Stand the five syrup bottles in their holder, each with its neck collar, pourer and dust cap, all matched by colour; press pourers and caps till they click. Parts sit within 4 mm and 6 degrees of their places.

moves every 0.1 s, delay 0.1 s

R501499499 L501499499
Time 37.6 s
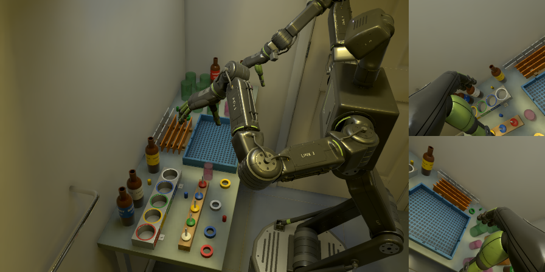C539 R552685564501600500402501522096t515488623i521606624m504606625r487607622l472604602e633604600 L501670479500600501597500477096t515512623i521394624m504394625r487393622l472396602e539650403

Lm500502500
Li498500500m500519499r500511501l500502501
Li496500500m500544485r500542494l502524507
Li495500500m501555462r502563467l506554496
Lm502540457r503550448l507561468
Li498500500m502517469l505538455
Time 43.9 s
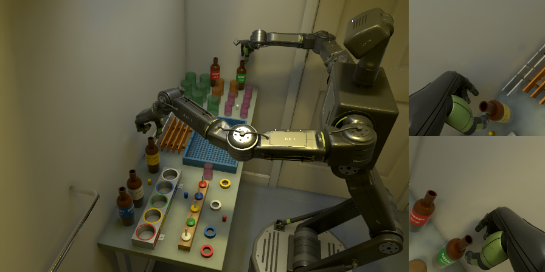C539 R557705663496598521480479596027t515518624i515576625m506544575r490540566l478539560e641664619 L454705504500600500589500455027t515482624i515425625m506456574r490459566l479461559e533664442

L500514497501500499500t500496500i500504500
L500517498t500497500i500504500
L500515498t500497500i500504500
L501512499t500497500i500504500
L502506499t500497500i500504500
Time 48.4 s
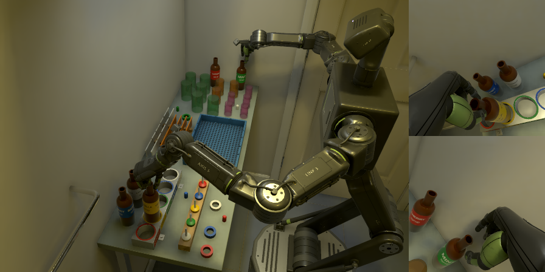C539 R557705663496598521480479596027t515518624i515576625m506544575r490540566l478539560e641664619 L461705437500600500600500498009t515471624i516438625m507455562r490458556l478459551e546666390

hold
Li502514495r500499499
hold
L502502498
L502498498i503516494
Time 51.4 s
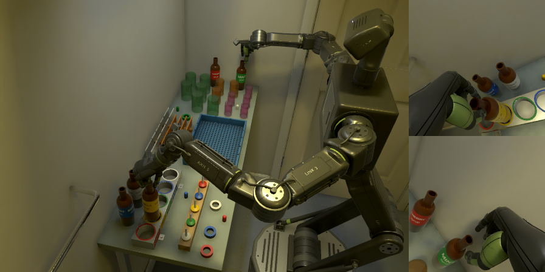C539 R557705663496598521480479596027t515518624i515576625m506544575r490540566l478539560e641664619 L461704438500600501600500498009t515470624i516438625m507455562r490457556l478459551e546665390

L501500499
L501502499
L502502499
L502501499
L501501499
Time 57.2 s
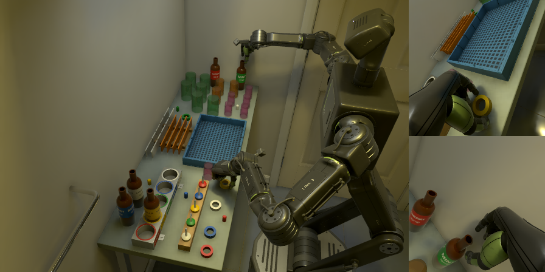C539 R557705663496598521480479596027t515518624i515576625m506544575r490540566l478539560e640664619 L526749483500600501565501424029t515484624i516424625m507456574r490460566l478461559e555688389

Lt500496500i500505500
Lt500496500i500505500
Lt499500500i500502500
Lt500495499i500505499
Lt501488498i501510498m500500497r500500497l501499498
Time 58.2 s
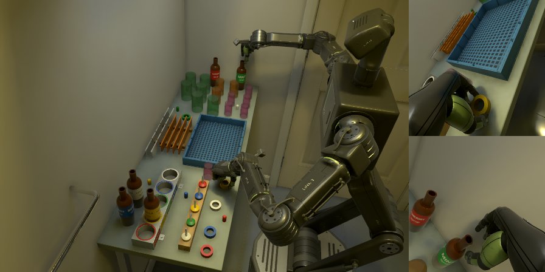C539 R557705663496598521480479596027t515518624i515576625m506544575r490540566l478539560e640664619 L526749483500600501565501424022t515480624i515430625m507456570r490460562l479460556e555688389

L492462492500498500500m500500497r500500497l500500498
L483456485500495500500
L475458480500493500500m500500497r500499497l500499498
L469463476500492500500
L465467473500491500500
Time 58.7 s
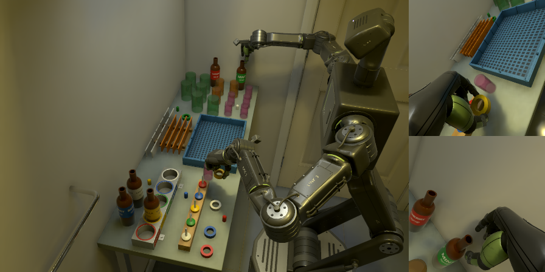C539 R557705663496598521480479596027t515518624i515576625m506544575r490540566l478539560e640664619 L517728477499600501571501429022t515480624i515430625m507456565r491459558l479459553e553678385

L464470471499490499500m500499498r499499499l500499498
L462472471499490500500
L461474471500490500500
L461476471500490500500r500499499
L460477471500490500500e496489502
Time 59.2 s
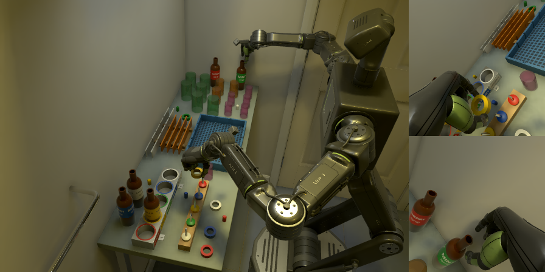C539 R557705663496598521480479596027t515518624i515576625m506544575r490540566l478539560e640664619 L494711460500600500584500445022t515480624i515430625m507455563r490458556l478458551e554668381

L459479471500490500500e494488504
L459480470500491501500
L458482470499491501500
L458485470499490500500
L459491472500491500500
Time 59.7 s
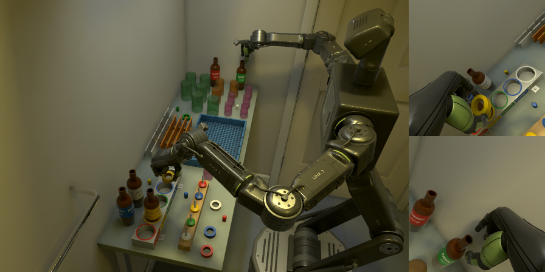C539 R557705663496598521480479596027t515518624i515576625m506544575r490540566l478539560e640664619 L472702445500600500592500460022t515480624i515430625m507455563r490457556l478458551e551664383

L462497474500492501500
L472501480500494501500
L483504486499496501500
L493503493
hold
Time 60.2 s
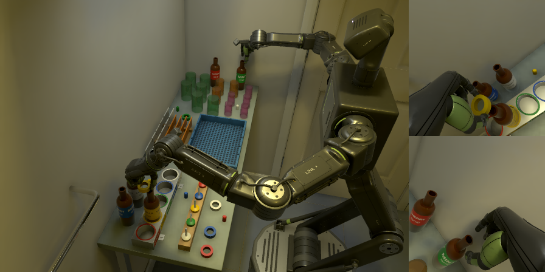C539 R557705663496598521480479596027t515518624i515576625m506544575r490540566l478539560e641664619 L456702435501600500596499471022t515480624i515430625m507455563r490457556l478458551e545663391

hold
hold
hold
L507504502501500500500
L513509505502500499500
L511509503
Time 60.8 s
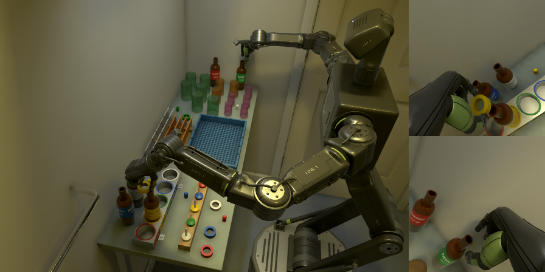C539 R557705663496598521480479596027t515518624i515576625m506544575r490540566l478539560e641664619 L457703435500600500596500471022t515480624i515430625m507455563r490457556l478458551e546664390

L506507502501500500500
L503505500
L502504499
L501504499
L501503499
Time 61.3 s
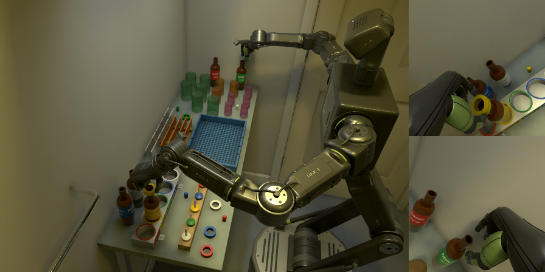C539 R557705663496598521480479596027t515518624i515576625m506544575r490540566l478539560e641664619 L460707437501600501596500471022t515480624i515430625m507455563r490457556l478458551e548666388

L501501499t500484497
hold
hold
L501505499
L501511499
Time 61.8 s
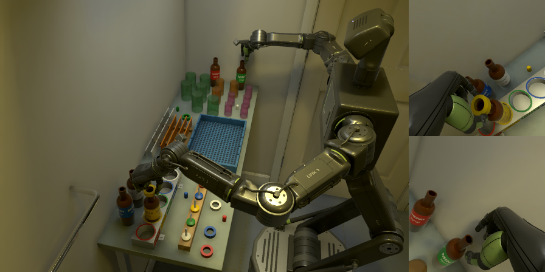C539 R557705663496598521480479596027t515518624i515576625m506544575r490540566l478539560e641664619 L460708437501600502596500471022t515480624i515430625m507455563r490457556l478458551e548667388

L501515499
L501516499e501503500
L501514499
L501509499
L501505500
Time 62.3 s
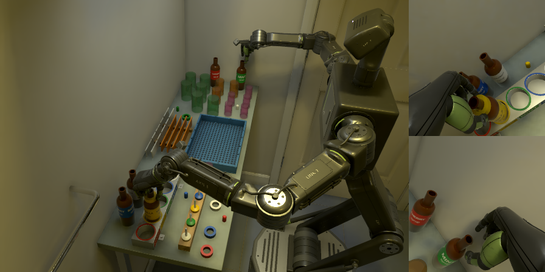C539 R557705663496598521480479596027t515518624i515576625m506544575r490540566l478539560e641664619 L460716437501600502596500471022t515480624i515430625m507455563r490457556l478458551e548669388

hold
L501502499
hold
hold
R498502502t500506500i500495500 L501501498t500489498i501511498
R497507505 L501500498t500497500i500503500
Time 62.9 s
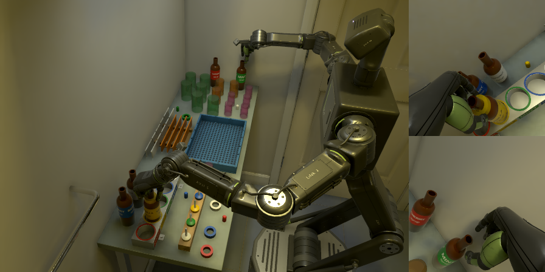C539 R557705663496598521480479596027t515518624i515576625m506544575r490540566l478539560e640665619 L460717437501600502596500471022t515480624i515430625m507455563r490457556l478458551e548669388

R498513504t500505500 Lt500501500i500499500
R500516502t500505500i500496500 L501500499t500503500i500497500
R500514500t500504500i500496500 Lt500505500i500494500m500500501
R501510499t500504500i500496500 Lt500507500i500491500m500501505r500503503l500501501
Rt500505500i500496500 Lt500504500i500494500m500502507r500502506l501502505
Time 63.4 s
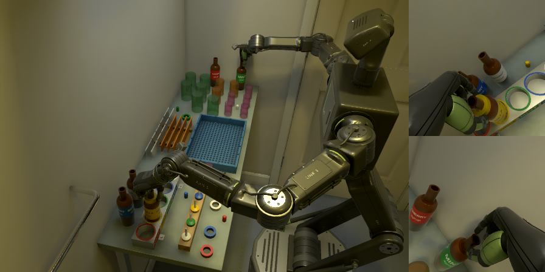C539 R555712665496598521480479596016t515526625i515570625m506543574r490540566l478539560e639667619 L460717437501600501596500471028t515483624i515426625m507455563r490457556l478458551e548669388

R501500499t500505500i500496500 Lm500501507r500501505l501503505
Rt500499500i500496500 Lm499500506r500500503l501501506
Rt500501500i500499500 Lm499499506r500499504
Rt501508498i501494499m500500499r500500499l501500499 Ll500500503
Rt501515496i502488497m500500497r500500497l501500497 Lm500499505r500500502
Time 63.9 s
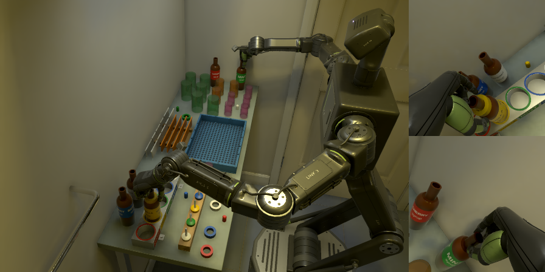C539 R555714665496598521480479596012t515528625i515566625m506543574r490540566l478539560e639667619 L461716437500600502596500471034t514487624i515420625m506457572r490459563l479460558e548669388

Rt501518494i502484494 Lm500499505r500500502l500500501
Rt501516495m500500497r500500497l501500497 Lm500499506
Rt501517495i502483495m500500497r500500497l500500498 Lr500501501
Rm500500497r500500497l500500498
Rm500500497r500500497l500500498
